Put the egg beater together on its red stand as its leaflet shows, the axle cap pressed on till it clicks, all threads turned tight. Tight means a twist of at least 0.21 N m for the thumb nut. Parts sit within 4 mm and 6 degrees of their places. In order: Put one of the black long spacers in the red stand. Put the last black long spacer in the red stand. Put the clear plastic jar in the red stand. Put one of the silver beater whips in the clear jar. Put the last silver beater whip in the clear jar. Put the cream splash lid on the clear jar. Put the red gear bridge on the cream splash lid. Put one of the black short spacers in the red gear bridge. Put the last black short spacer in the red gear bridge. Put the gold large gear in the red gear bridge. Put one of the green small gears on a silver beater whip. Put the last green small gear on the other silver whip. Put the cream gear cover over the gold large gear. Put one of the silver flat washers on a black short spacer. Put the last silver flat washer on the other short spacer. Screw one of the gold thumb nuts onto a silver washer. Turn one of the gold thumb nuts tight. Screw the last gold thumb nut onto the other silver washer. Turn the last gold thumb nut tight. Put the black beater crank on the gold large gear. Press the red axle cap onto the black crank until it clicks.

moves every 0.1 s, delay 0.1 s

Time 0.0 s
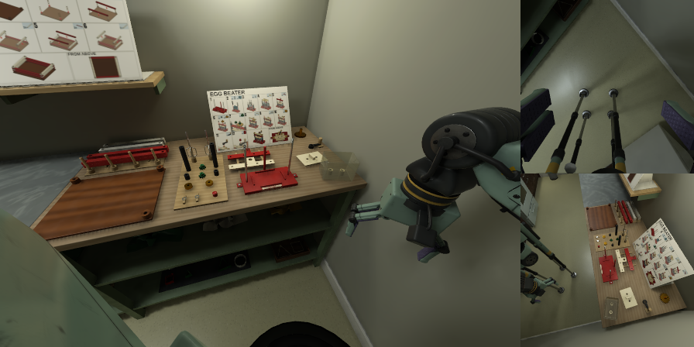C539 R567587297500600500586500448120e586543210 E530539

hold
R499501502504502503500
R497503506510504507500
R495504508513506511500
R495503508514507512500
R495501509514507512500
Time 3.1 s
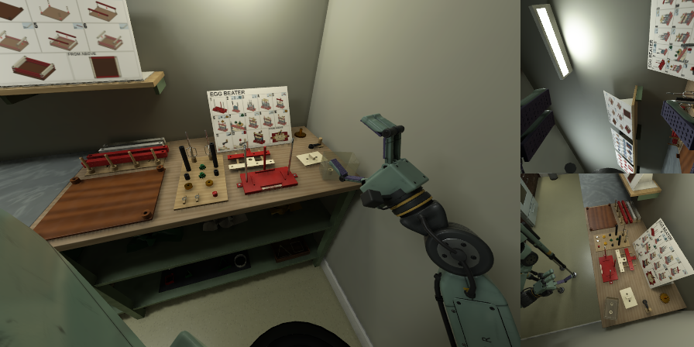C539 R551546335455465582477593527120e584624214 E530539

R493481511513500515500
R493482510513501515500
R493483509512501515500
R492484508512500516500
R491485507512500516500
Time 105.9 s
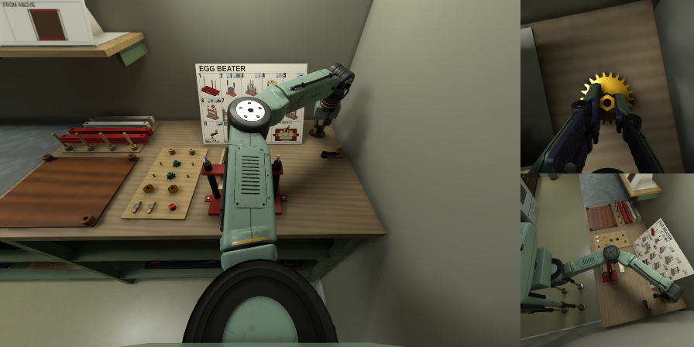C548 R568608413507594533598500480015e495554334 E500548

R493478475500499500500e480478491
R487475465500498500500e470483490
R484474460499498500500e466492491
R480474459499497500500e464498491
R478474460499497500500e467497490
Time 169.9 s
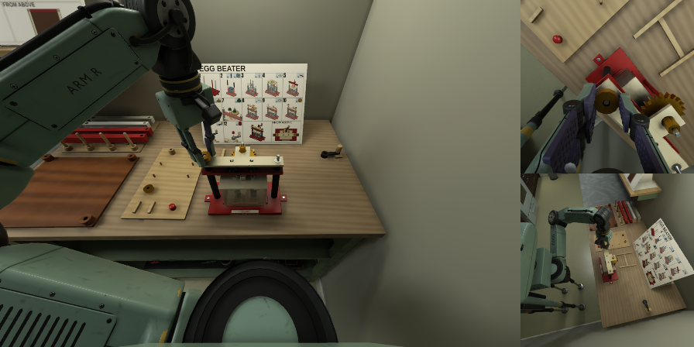C548 R468569328500600500574500567027e419542260 E500548

R499500501500556500500e500499499
R499500501500556500500e500499499
R499500501500555500500e501498499
R499500501500556500500e501498499
R499500502500556500500e499501501
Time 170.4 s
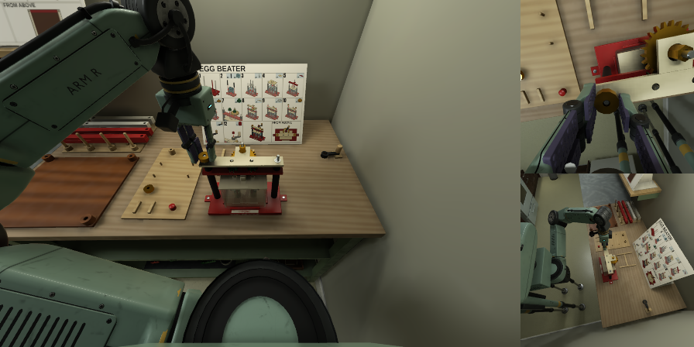C548 R468569328500600500596500471027e419541260 E500548

R500500502501555500500e499503503
R500500502501555500500e500501501
R500500502500557500500e500500500
R500500502500556499500e501497498
R500500502500555499500e500499499
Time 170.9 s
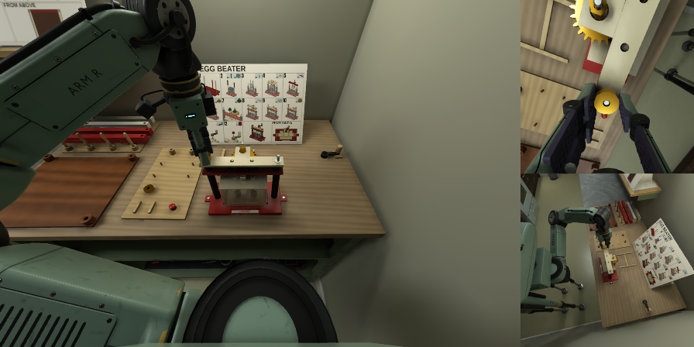C548 R468569328499600500523500403027e419542260 E500548

R501500502500556500500e500501501
R501500502500556500500e500500501
R501500502500556500500e500500500
R501500501500555499500e499502502
R501500501500557499500e499503503
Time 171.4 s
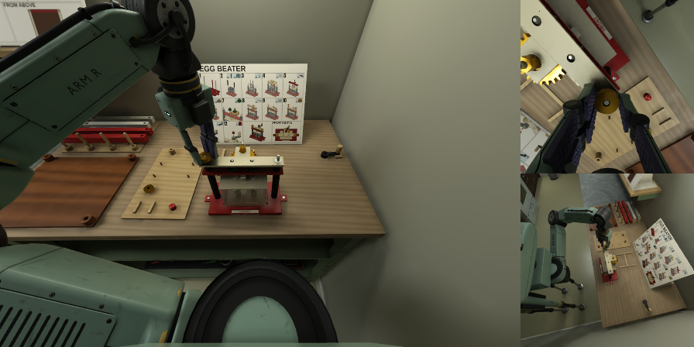C548 R468569328500600500428500430027e419542260 E500548

R501500501500557500500e500501501
R502500501500556500500e498508506
R501500501500555499500e498508507
R501500500500551499500e497510508
R501500500500533500500
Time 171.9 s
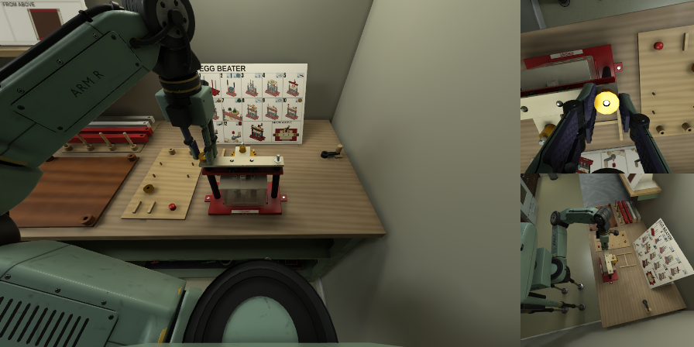C548 R468569328500600500404500527027e418544262 E500548

R501500500500513499500
hold
hold
R501500500500492500510
R501500500500482500508e503489492
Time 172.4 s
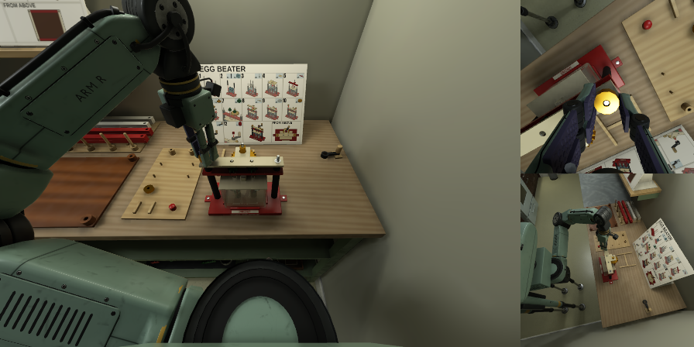C548 R468569328500600500416500554027e418547264 E500548

R501500500500466500500e506480485
R500499500500451499500
R500499500500446499500e503489491
R499500500500444500500e501497497
R500501500500444500500e500500500
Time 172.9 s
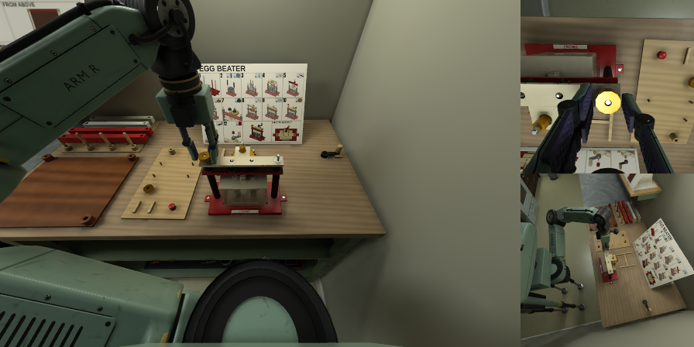C548 R468569328500600500401500489036e420539259 E500548

R500500500500445500500e500499499
R500499500500444500500e500499499
R500500500500444500500e499502501
R500500500500444500500e499503502
R500500500500445500500e500501501
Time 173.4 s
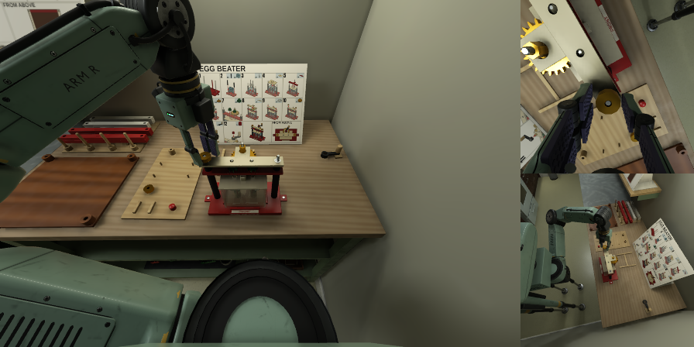C548 R468569328500600500459500409036e420539258 E500548

R500500500500444500500e501499500
R500500500500444500500e500500500
R499500500500444500500e500499499
R500500500500445500500e501498499
R500500500500443500500e500501501
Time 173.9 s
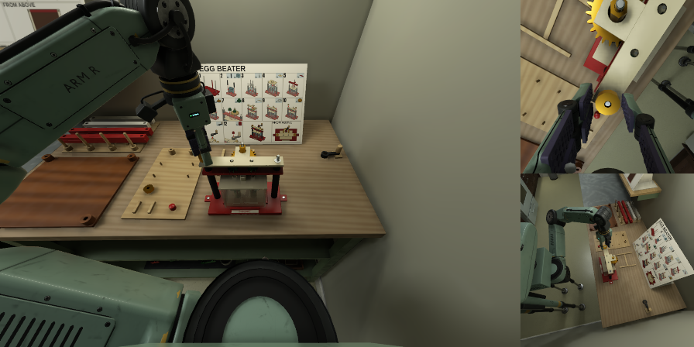C548 R468569328500600500557500418036e420539258 E500548

R500500500500444500500e499503502
R500500500500444500500e499501501
R500500500500444500500e500499500
R500500500500443500500e500499499
R500500500500445500500e501499499
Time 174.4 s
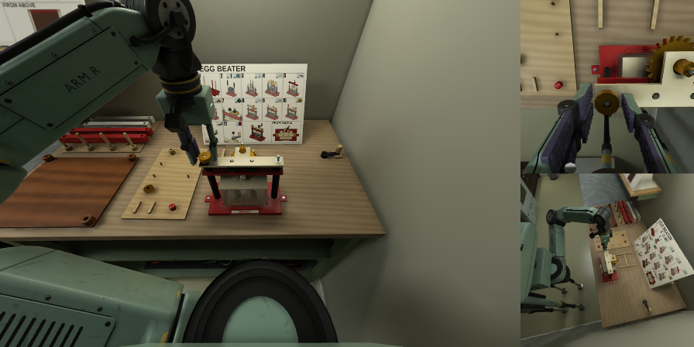C548 R468569328500600500600500509036e420539258 E500548

R500500500500445500500e500500500
R500500500500445500500e499503502
R500500500500443500500e499502501
R500500500500444500500e499501500
R500500500500445500500e500499499
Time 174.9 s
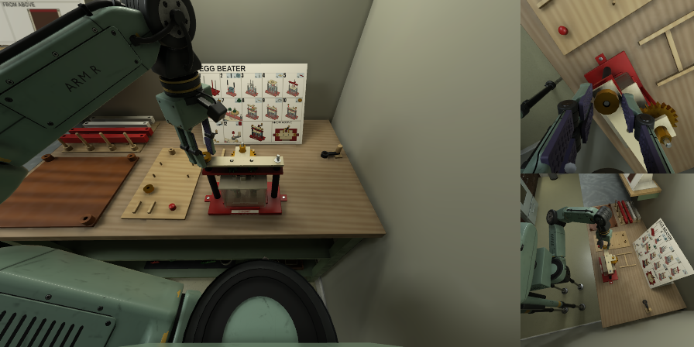C548 R468569328500600500543500590036e420539259 E500548

R501500500500445500500e500500499
R500500500500444500500e500499498
R500500500500449500500e500498497
R500500500500467500500
hold
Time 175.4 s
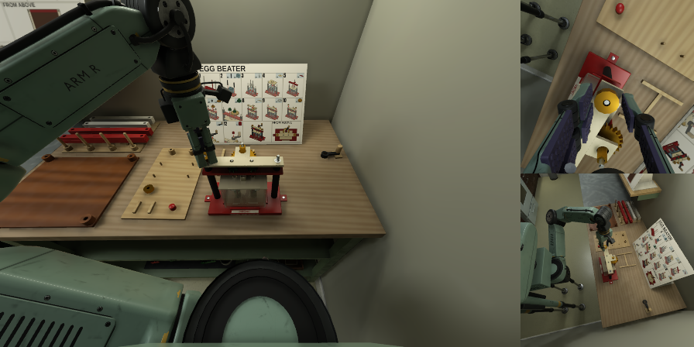C548 R468569328500600500446500584036e420539258 E500548

hold
hold
R500500500501508500480
R500500500500518500500e498505502
R500500500500533500500e498505504
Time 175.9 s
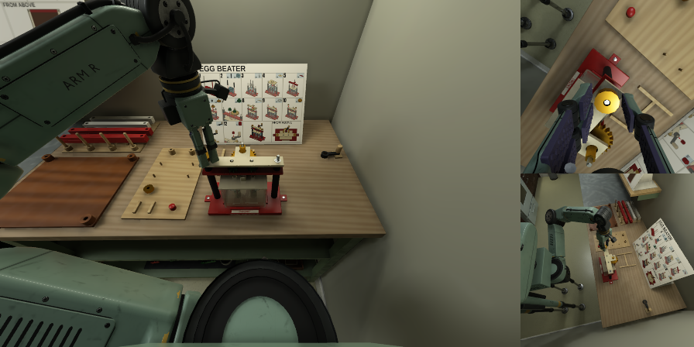C548 R468569328500600500441500581035e420538258 E500548

R500500500500547500500e499503502
R500500500500554500500e498506504
R500500500500556500500e498507505
R500500501500555500500e499502502
R500500501500556500500e500499500
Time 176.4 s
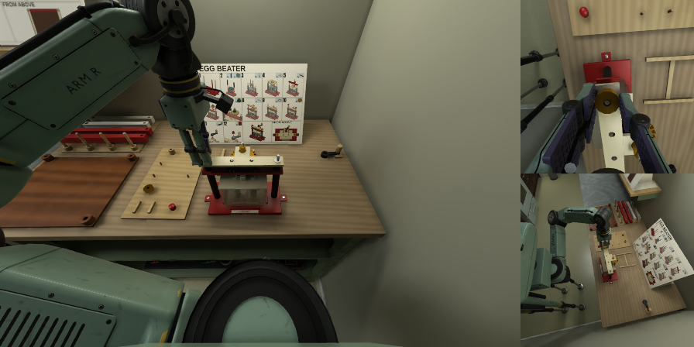C548 R468569328500600500520500598028e419541260 E500548

R499500501500555500500e499502501
R499500501500556500500e499503502
R500500501500555500500e500500500
R500500501501556500500e500499499
R500500501501555500500e501497497
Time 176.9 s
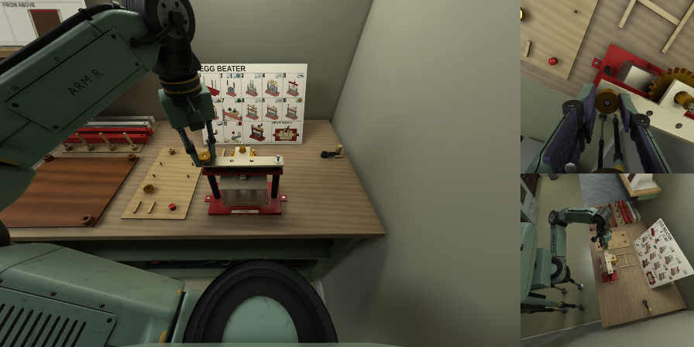C548 R468569328500600499595500532028e419542260 E500548

R500500501500555500500e501498499
R500500501500556500500e500501501
R500500501500555500500e500500500
R500500501500556500500e500499500
R500500501500555500500e499502501
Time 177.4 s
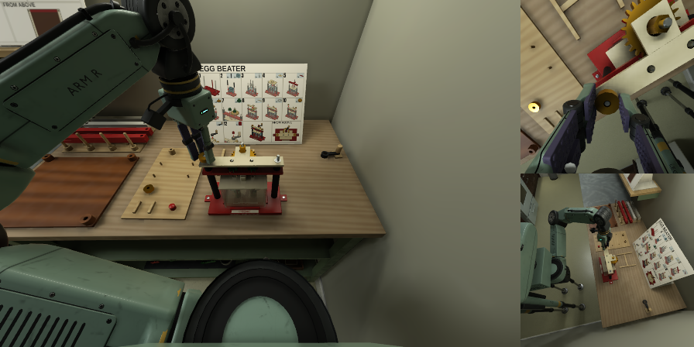C548 R468569328500600500576500435027e419541260 E500548

R500500501500555500500e499503502
R500500501500555500500e500500501
R500500501500555500500e500499500
R500500501500556500500e501497498
R500500501500555500500e501498499
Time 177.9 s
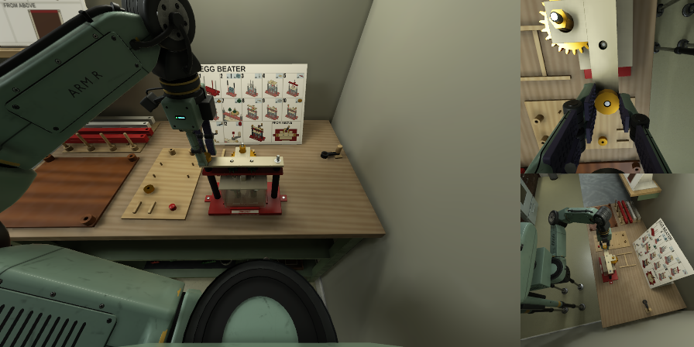C548 R468569328500600500483500402027e419542260 E500548

R500500501500556500500e500501501
R500500501500555500500e501499501
R500500501500555500500e501498500
R500500501500555500500e500501502
R501500501500556500500e499503503
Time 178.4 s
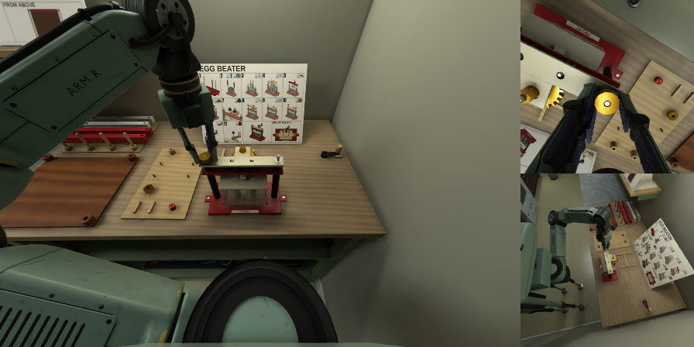C548 R468569328500600500407500464027e419542260 E500548

R501500501500556500500e497512511
R501500501500551500500
R501500501500532500500e496517513
R501500501500512500500
hold
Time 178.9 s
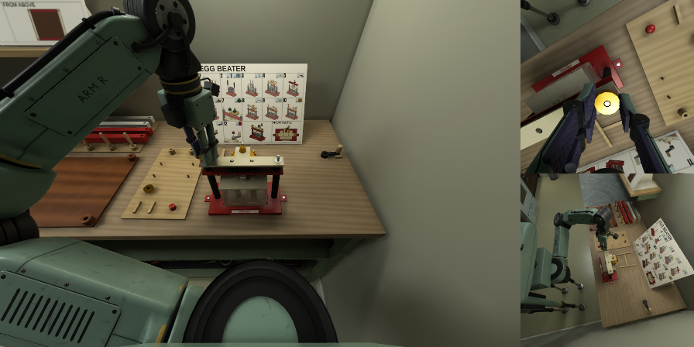C548 R468569328500600500413500550027e417548265 E500548

hold
R501500501501492499510
R501500501501481499508e502491492
R501500501500466500500e505480486
R500500500500453500500
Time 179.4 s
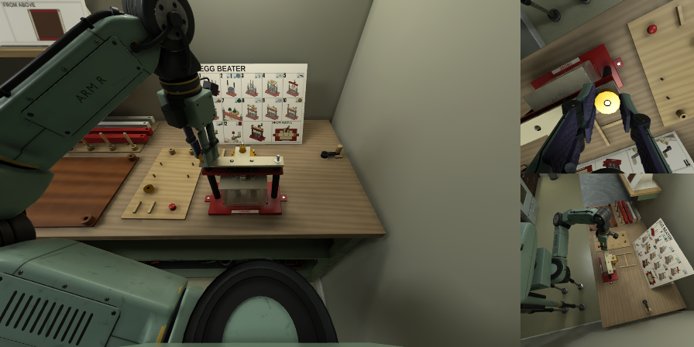C548 R468569328500600500409500541031e418547264 E500548

R499499500500446500500
R499500500500443500500e503489491
R500500500500446500500e500499498
R500500500500445500500e500500499
R500500500500445500500e500500499
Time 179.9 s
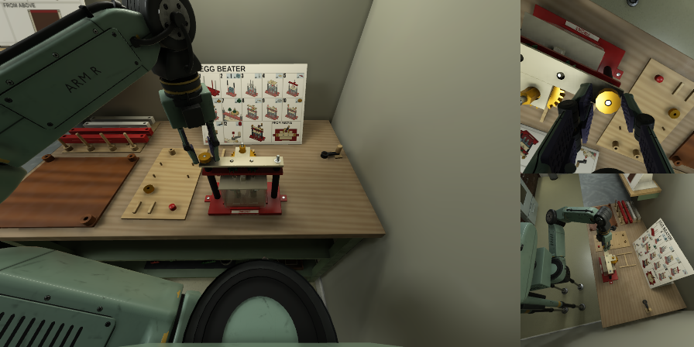C548 R468569328500600500415500448035e420539258 E500548

R500500500500445500500e498504502
R500500500500445500500e498504502
R500500500500445500500e499501500
R500500500500445500500e500499499
R500500500500444500500e500500499
